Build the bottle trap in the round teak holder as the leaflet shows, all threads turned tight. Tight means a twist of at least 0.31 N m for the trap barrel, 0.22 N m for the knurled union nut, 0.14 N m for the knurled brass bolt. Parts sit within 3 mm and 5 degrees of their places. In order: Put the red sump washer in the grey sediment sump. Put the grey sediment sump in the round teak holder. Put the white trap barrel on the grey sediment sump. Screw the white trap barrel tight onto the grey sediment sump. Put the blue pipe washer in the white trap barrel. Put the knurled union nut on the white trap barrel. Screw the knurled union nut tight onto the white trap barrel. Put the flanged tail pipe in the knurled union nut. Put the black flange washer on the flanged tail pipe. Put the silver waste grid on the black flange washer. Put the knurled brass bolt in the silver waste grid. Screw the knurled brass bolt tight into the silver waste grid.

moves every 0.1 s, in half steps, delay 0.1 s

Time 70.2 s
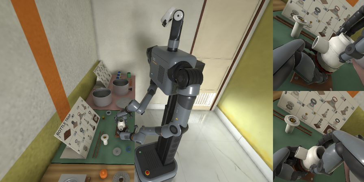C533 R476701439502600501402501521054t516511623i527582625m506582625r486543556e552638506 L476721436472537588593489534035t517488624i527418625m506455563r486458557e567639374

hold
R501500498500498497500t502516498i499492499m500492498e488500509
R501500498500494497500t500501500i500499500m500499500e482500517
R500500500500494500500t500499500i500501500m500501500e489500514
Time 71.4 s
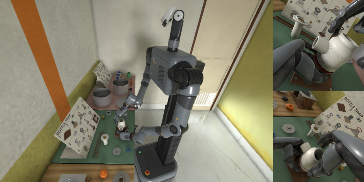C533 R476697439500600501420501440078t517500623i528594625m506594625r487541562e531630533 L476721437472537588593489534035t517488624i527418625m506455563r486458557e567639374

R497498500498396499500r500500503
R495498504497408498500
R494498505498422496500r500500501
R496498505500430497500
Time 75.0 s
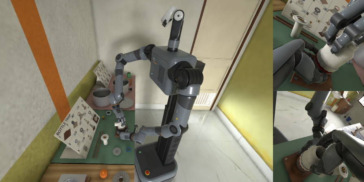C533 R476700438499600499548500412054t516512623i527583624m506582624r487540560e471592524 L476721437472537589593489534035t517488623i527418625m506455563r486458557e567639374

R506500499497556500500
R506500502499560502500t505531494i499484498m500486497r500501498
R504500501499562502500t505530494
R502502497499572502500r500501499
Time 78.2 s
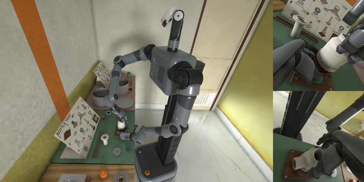C533 R476697438500600498596500471077t517500623i528593625m506594624r487540567e468595511 L476721437472537588593489535035t517488623i527418625m506455563r486458557e567639374

R502514497502402501500e495510409
R500516500502410501500
R498512499502434501500
R500506497502468501500
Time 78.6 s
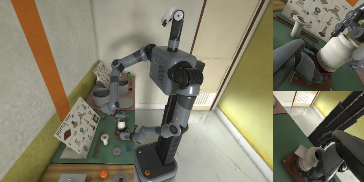C533 R477700438501600498591500541077t517500623i528593625m506594624r487540567e467597493 L476721437472537588593489534035t517488623i527418625m506455563r486458557e567639374

hold
hold
hold
R500500500500502500500t500506500i499494500m500494500
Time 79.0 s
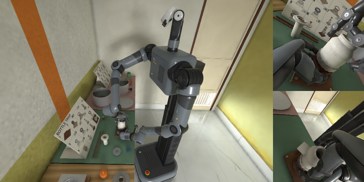C533 R476700438500600499585500553077t517500623i528593625m506594624r487540567e467597489 L476721437472537588593489535035t517488623i527418625m506455563r486458557e567639374

R500500500500506500500t500512500i499489500m500489500
R500500500500508500500t500512500i499488500m500488500
R502500501500512500500t500512500i499489500m500488500
R502500501500534500500t500504500i500498500m500499500 Lt504468493
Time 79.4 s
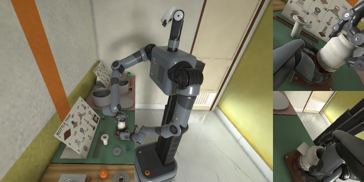C533 R476700438500600499586500550059t517509624i527584625m506584625r487540567e467597490 L476721437472537588593489534035t517488623i527418625m506455563r486458557e567639374

R499500502500562500500t502517499i500494500m500495499r500500497e499500544
R499500502500586500500t503529496i499488499m500490498
R499500502500602500500t503530495i499486499m500487497r500500497e506496582
R500500503498608499500t503532493i499481497m500483496r500500497
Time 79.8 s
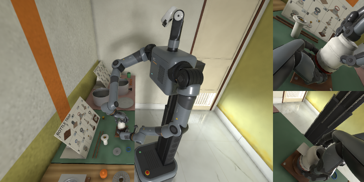C533 R476700438500600500599500511055t516511624i527583625m506583625r487540565e467598499 L476721437472537589593489534035t516488623i527418625m506455563r486458557e567639374

R502500504498606499500r500500497e515490591
R500500503500606500500r500500497
R500502503500602500500r500500497
R500500503499590502500
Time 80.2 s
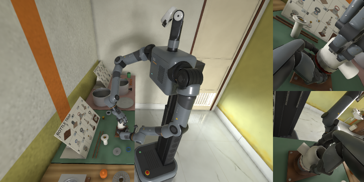C533 R476701438500600501577500436054t515512624i527583625m506583624r487540561e470596517 L476721437472537589593489534035t516488623i527418625m506455563r486458557e567639374

R503500502497576500500t505532493r500501497e541514563
R504500498497568500500e577558575
R506500499500570500500e611586575
R506500499499574502500t504531494i499483498m500484497r500501499
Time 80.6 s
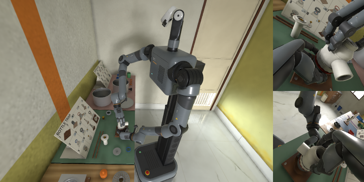C533 R476701438501600500527500404054t516512624i527583625m506582624r487541558e480599531 L476721437472537589593489534035t516488623i527418625m506455563r486458557e567639374

R504500498499580502500
R502500497499590502500
R501500496500600503500
R501500498500604503500
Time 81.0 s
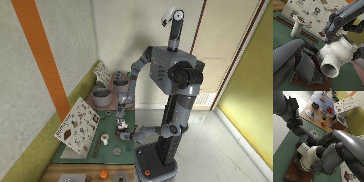C533 R476701439501600500467501406054t516512624i527582625m506582625r487542557e510620540 L476721437472537589593489534035t516488623i527418625m506455563r486458557e567639374

R500500500500608503500e680570412
R500500500502604501500t505530494m500485497r500501500
R500500497502590501500e604530398
R500500497502556501500
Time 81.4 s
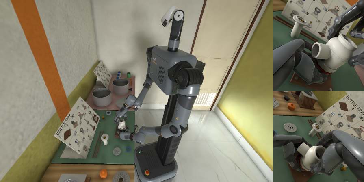C533 R476701439502600499411501455054t516512624i527583625m506582625r486542557e546635524 L476721437472537589593489534035t516488623i527418625m506455563r486458557e567639374

R501500498502522501500
hold
hold
R500498500500496500500t503524496i499487499m500488498
